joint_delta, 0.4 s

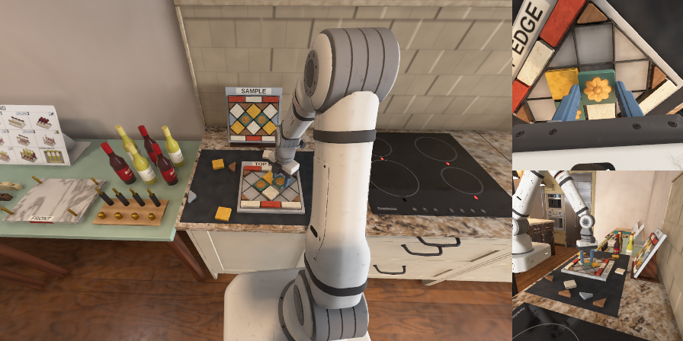R joints 0 26 122 1 32 51, 501 4 972, 1 1 -100, -78 -62 -1, 49. Torso joints 574. Base. Camera 2 144 1603, 66 -5 -75, -8 -100 0

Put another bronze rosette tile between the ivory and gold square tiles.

R498518504491478510490
